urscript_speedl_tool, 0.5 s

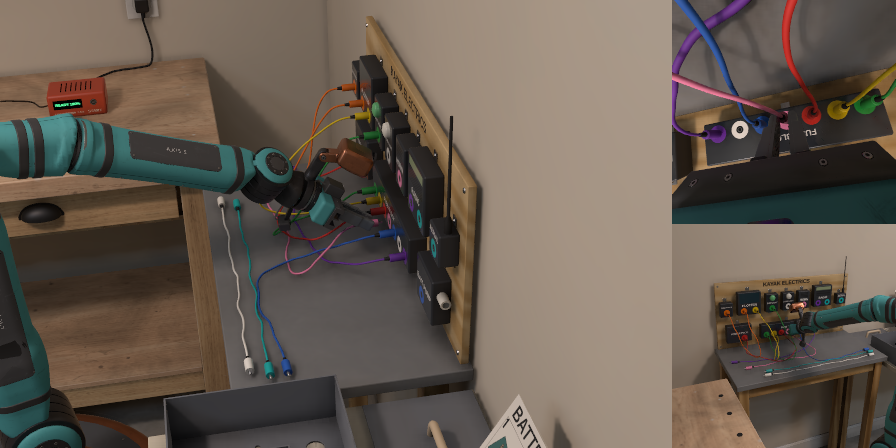R 26 1020 1670, 82 55 15, -18 0 98, 13. Camera 1088, -2 52 85, 100 3 0

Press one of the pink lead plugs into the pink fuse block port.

speedl(in_tool([-0.005, 0.000, 0.008, 0.00, 0.00, 0.00]), a=5)
rq_move(255)
